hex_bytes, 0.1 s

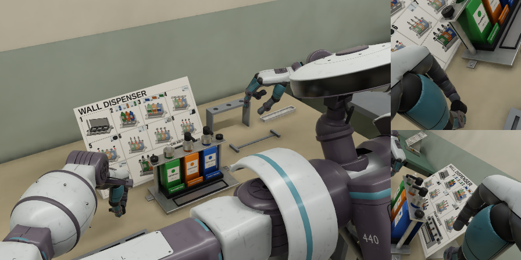R 185 656 1224, -46 89 -1, -89 -46 -3, 18, tips 21 31 154, 23 84 155, 9 55 93. L -232 805 904, -1 100 0, -13 0 -99, 5, tips 21 -41 153, 23 -77 155, 9 -56 78. Base. Camera 1671, -1 52 85, 100 2 0

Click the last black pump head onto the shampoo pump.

800800800800800800D918008008008008008008008008007D87757187FA809686FFF800800800800800800800800800800800800
